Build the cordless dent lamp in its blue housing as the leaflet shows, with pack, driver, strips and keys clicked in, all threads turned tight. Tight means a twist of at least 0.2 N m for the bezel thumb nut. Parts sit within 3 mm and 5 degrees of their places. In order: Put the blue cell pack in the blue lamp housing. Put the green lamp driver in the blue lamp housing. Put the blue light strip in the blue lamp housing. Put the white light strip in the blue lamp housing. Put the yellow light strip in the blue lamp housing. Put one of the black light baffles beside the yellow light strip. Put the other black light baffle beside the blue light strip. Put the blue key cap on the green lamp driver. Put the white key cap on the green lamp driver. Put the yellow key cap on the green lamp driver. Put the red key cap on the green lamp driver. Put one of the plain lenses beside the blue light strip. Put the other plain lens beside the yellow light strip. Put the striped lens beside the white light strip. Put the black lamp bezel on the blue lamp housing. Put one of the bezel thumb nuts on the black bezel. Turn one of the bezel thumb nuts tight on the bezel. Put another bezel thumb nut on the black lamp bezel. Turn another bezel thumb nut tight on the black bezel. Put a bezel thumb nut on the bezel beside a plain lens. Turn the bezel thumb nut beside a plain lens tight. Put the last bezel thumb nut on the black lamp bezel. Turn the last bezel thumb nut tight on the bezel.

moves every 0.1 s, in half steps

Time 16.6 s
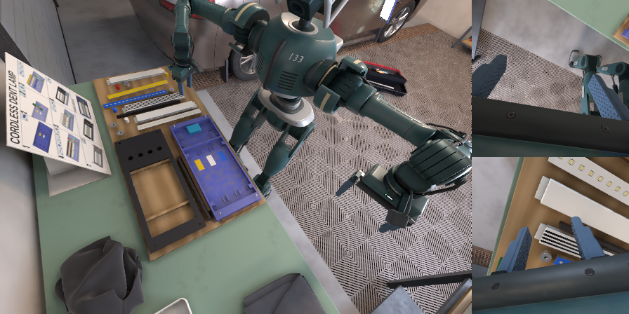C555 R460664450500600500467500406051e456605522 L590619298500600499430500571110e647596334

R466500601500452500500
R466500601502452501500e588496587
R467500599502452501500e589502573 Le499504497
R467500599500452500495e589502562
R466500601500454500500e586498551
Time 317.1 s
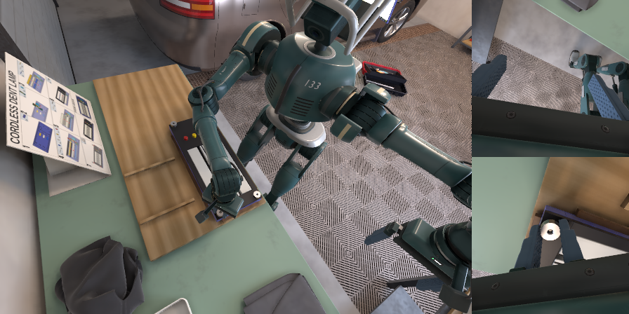C555 R507674311500600500416500554024e487622384 L599619269500600499429500571110e656598305

R500500500500618500500
R500500500500618500500
R500500500500618500500
R500500500500604500500
R500500500500586500500
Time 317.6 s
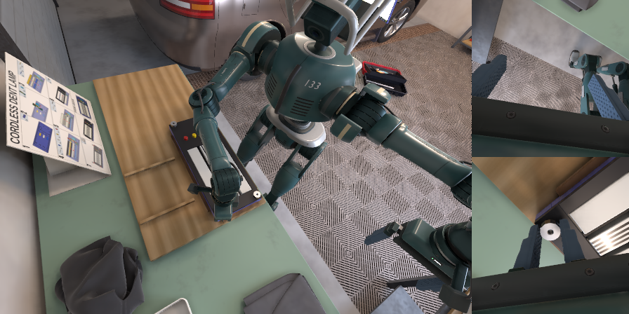C555 R507674311500600499501501600026e487624384 L599619269500600499429500571110e656598305

R500500500500566500500e506512499
R502500501500550500500
R502500501500530500500
hold
hold
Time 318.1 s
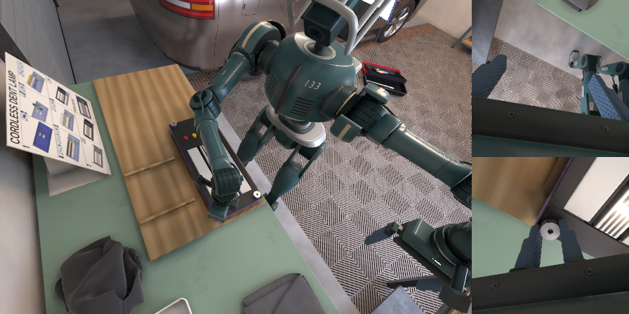C555 R507674311500600499530501595024e488626384 L599619269500600499429500571110e656598305

R500500500500504500511
hold
hold
hold
hold
hold
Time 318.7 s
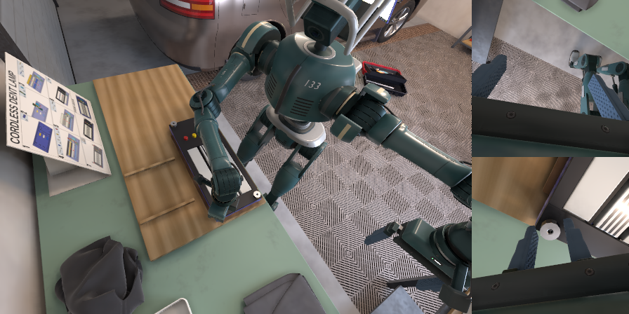C555 R507674311500600499531501595035e488626384 L599619269500600499429500571110e656598305

R500486500
R500470500
R503448502
R507432504
R515424509e490448494
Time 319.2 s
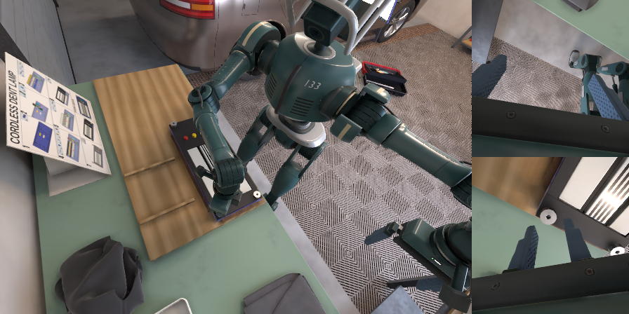C555 R508662312500600499532501595035e487621383 L599619269500600499429500571110e656598305

R524420515e486430496
R529418518e487420499
R531422519e494428501
R524442515e500444500
R515462509
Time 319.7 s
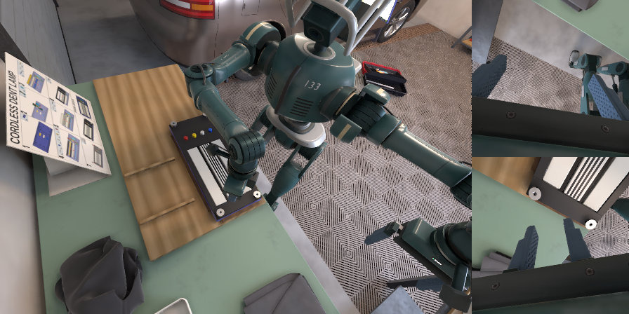C555 R515643316500600499531501595035e485603383 L599619269500600499429500571110e656598305

R507482504
hold
hold
hold
hold
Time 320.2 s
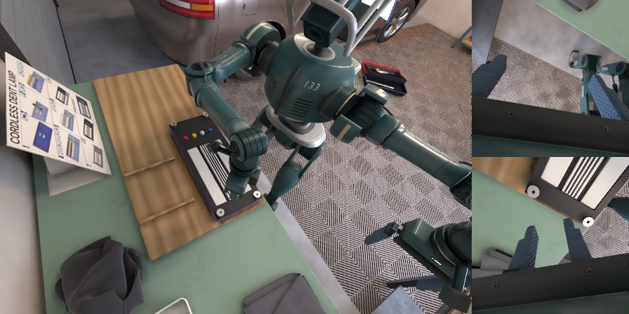C555 R516641316500600499531501595035e485601383 L599619269500600499429500571110e656598305

hold
hold
hold
hold
hold
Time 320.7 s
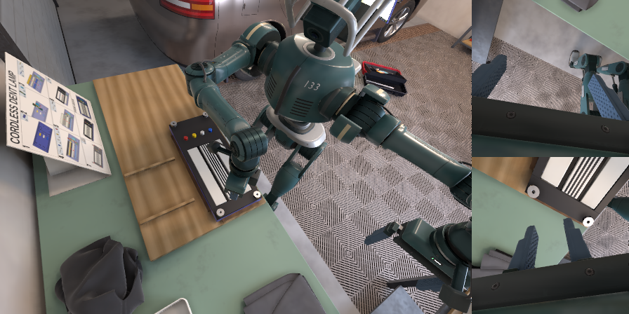C555 R516641316500600499531501595035e485601383 L599619269500600499429500571110e656598305

done
